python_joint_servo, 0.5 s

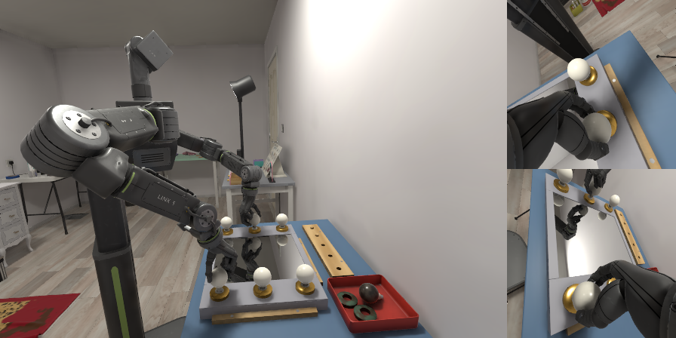R joints 89 131 -143 131 47 -30 0, 144 -402 93, -24 -10 -97, 93 26 -26, 42, tips 13 12 104, 20 68 105, 5 67 105, -8 37 47, -18 35 43. L joints 65 -6 -100 71 77 -74 -108, 414 -126 90, 48 -12 -87, 87 -7 49, 43, tips 13 -10 104, 20 -65 105, 4 -65 105, -8 -36 47, -18 -35 43. Torso joints 824. Base. Camera -45 -953 506, 48 85 -20, 87 -50 -4
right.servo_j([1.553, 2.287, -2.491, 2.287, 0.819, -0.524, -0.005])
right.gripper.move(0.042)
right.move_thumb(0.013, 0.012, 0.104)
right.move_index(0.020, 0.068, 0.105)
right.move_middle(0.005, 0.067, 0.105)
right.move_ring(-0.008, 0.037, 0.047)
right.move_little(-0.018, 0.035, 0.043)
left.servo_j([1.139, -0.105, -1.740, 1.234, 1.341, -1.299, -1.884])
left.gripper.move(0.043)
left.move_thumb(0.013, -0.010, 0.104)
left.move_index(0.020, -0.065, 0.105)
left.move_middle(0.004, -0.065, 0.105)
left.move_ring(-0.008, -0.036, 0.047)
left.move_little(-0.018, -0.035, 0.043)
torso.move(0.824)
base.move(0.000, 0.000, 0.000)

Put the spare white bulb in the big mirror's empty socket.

right.servo_j([1.530, 2.236, -2.573, 2.364, 0.242, -0.703, 1.123])
right.gripper.move(0.027)
right.move_thumb(0.016, 0.030, 0.101)
right.move_index(0.019, 0.057, 0.104)
right.move_middle(0.005, 0.057, 0.104)
left.servo_j([1.194, -0.114, -1.817, 1.224, 1.390, -1.356, -2.694])
left.gripper.move(0.028)
left.move_thumb(0.014, -0.029, 0.101)
left.move_index(0.020, -0.057, 0.104)
left.move_middle(0.004, -0.056, 0.103)
left.move_ring(-0.009, -0.036, 0.047)
left.move_little(-0.018, -0.034, 0.043)
